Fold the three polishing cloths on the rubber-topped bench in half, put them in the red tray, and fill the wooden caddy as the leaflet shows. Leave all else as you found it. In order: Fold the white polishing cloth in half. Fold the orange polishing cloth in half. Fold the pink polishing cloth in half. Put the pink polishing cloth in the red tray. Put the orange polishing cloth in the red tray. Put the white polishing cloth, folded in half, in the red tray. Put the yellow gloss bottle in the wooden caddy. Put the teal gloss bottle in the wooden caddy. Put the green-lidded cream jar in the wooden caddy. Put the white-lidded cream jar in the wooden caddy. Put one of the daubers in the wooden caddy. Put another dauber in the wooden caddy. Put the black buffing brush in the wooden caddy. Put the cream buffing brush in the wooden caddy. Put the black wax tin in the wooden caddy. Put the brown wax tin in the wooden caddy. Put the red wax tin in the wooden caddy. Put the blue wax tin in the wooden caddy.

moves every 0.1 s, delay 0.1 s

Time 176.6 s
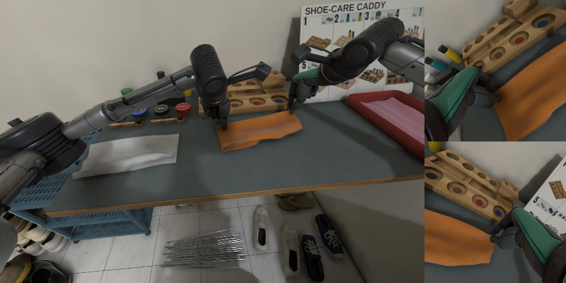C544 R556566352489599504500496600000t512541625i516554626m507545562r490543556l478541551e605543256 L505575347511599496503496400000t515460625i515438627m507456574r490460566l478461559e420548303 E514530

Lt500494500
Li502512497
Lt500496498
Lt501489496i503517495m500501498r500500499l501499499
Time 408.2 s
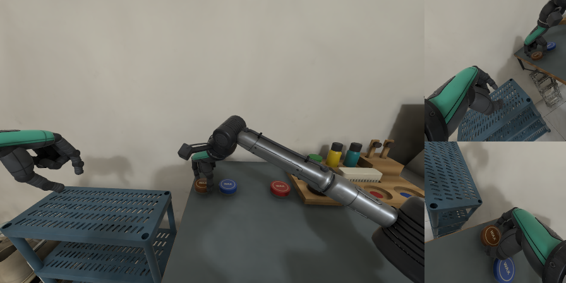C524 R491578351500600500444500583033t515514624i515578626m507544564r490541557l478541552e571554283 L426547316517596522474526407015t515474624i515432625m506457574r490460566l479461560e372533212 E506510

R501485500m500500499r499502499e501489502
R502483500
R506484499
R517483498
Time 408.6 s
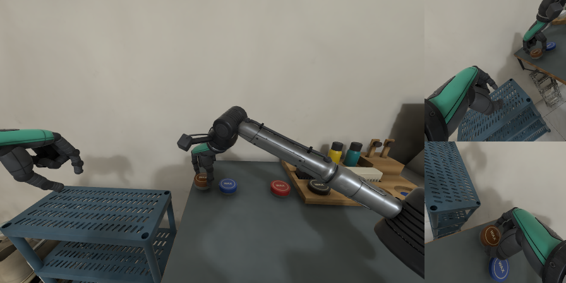C524 R491572351500600500444500583033t515514624i515578626m507545563r490543556l478542551e571550284 L426546316517596522474526407015t515474624i515432625m506457574r490460566l479461560e372533212 E506510

R530484497
R542486496
R548491495
R550496495
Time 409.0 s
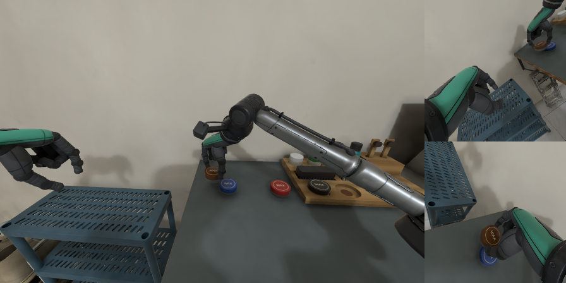C524 R504567350500600500444499583033t515514624i515578626m507545563r490543556l478542551e582550280 L426546316517596522474526407015t515474624i515432625m506457574r490460566l479461560e372533212 E506510

R550499495
R551500495
R553499494e533501478
R555499494e532500476
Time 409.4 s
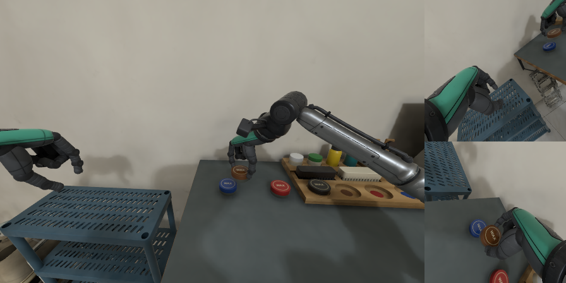C524 R524566348500600500444499583033t515514624i515578626m507545563r490543556l478542551e596552272 L426546316517596522474526407015t515474624i515432625m506457574r490460566l479461560e372533212 E506510

R557499494e531500475
R557501493e528501475
R557500494
R556499494
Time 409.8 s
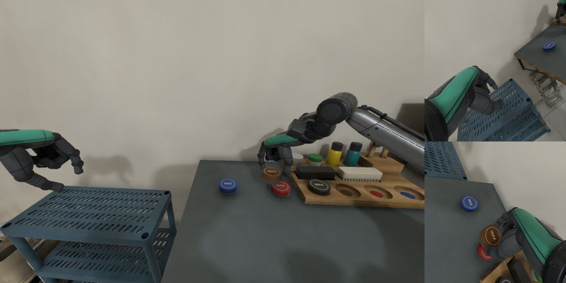C524 R547566345500600500443499583033t515514624i515578626m507545563r490543556l478542551e607552261 L426546316517596522474526407015t515474624i515432625m506457574r490460566l479461560e372533212 E506510

R555499494
R552499494
R550500495
R546500495
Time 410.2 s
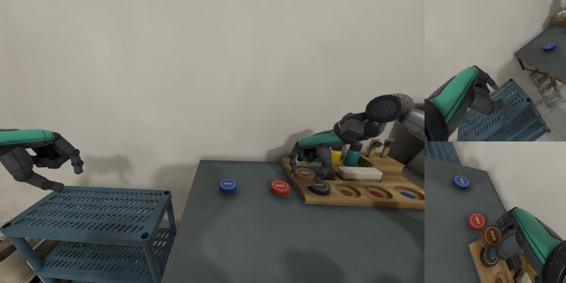C524 R568566343499600501443499582033t515514624i515578626m507545563r490543556l478542551e614553252 L426546316517596522474526407015t515474624i515432625m506457574r490460566l479461560e372533212 E506510

R544500495
R540500496
R537503497e507496489
R530506498499501499500
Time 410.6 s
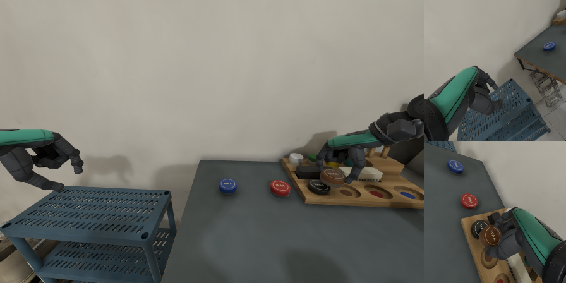C524 R586566341499600500443499582033t515514624i515578626m507545563r490543556l478542551e618552247 L426546316517596522474526407015t515474624i515432625m506457574r490460566l479461560e372533212 E506510

R524508498
R515509498
R508510499
R503509499
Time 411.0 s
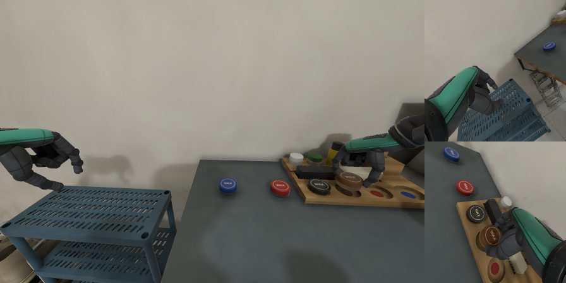C524 R594570340500600499444500583033t515514624i515578626m507545563r490543556l478542551e619552244 L426546316517596522474526407015t515474624i515432625m506457574r490460566l479461560e372533212 E506510

R501507500
R500504500
hold
hold
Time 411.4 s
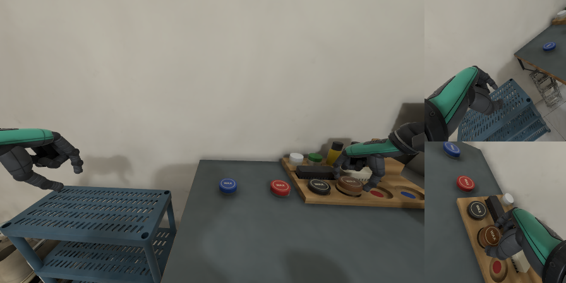C524 R595572340500600499444501583033t515514624i515578626m507545563r490543556l478542551e619552244 L426546316517596522474526407015t515474624i515432625m506457574r490460566l479461560e372533212 E506510

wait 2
R500500500
R500501499
R500502499
R500503499
R499503500
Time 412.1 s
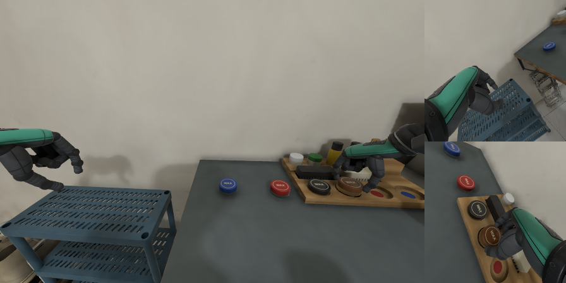C524 R595573340500600500444500583033t515514624i515578626m507545563r490543556l478542551e619553243 L426546316517596522474526407015t515474624i515432625m506457574r490460566l479461560e372533212 E506510

R499503500
R500503500
R500504500
R500504500
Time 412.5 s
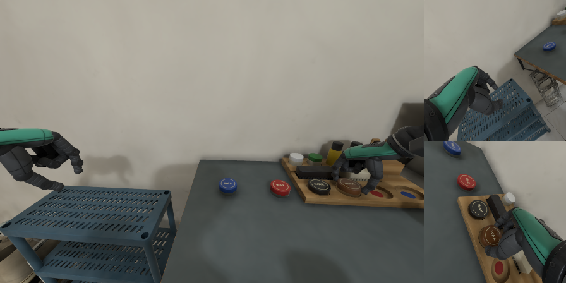C524 R595575340500600499444501583033t515514624i515578626m507545563r490543556l478542551e619553243 L426546316517596522474526407015t515474624i515432625m506457574r490460566l479461560e372533212 E506510

R500504500
hold
R500502499
hold
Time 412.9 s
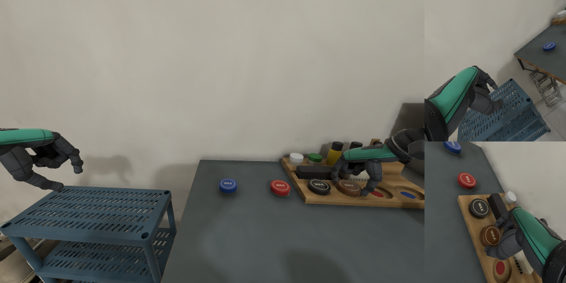C524 R595576340500600500444500583033t515514624i515578626m507545563r490543556l478542551e619554243 L426546316517596522474526407015t515474624i515432625m506457574r490460566l479461560e372533212 E506510

hold
R500501500t500511499i501488499
Rt500504500i500496500
Rt500499500i500501500
Rt500499500i500501500
Rt500498500i500502500
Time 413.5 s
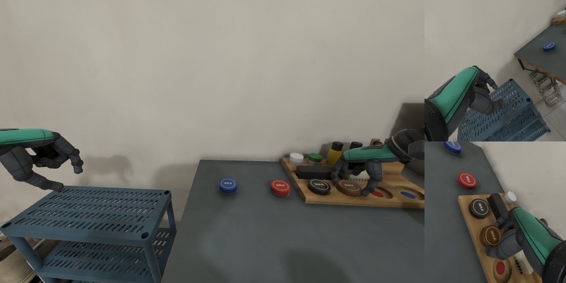C524 R595576340500600500444500583035t515512624i515580626m507545563r490543556l478542551e619554243 L426546316517596522474526407015t515474624i515432625m506457574r490460566l479461560e372533212 E506510

Rt500498500i500502500
R500499500t500495500i500506500m500500502r500499501l500499501
Rt500495500i500506500m500499506r500499502l500499504
Rr500498506l500499503
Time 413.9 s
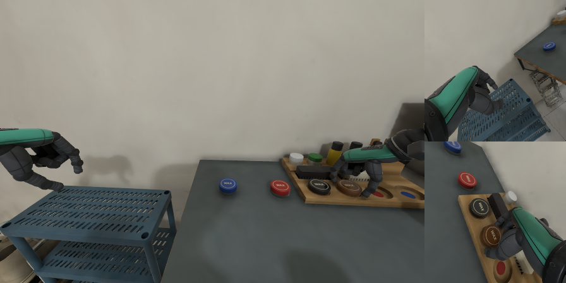C524 R595576340500600499444501583042t515508624i515585626m507544565r490542557l478541552e619554243 L426546316517596522474526407015t515474624i515432625m506457574r490460566l479461560e372533212 E506510

Rm500500506r500499504l501499505
Rm500500506r501497504l501499504
R500497500r501498503l501499504
R500492499r500499503
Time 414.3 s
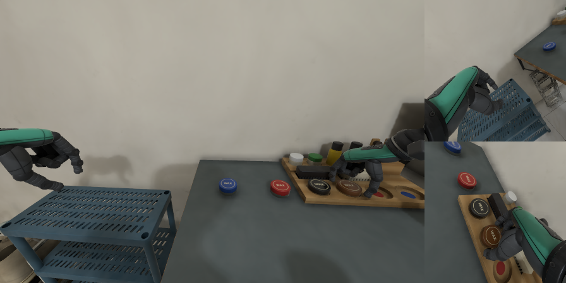C524 R595576340500600499444501583044t515506624i515587626m507544573r490539563l478539558e619553243 L426546316517596522474526407015t515474624i515432625m506457574r490460566l479461560e372533212 E506510

R499486499
R497483499m500500501l500500501
R489484500r500501501
R476487501r500501501
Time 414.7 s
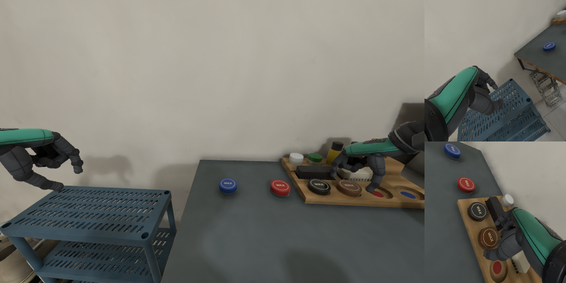C524 R593570340500600500444500583044t515506624i515587626m507544574r490539564l478539559e619552245 L426546316517596522474526407015t515474624i515432625m506457574r490460566l479461560e372533212 E506510

R460491502r500501501
R448494503r500500501e492499515
R443497505r500500501e489500518
R443500507e486501521
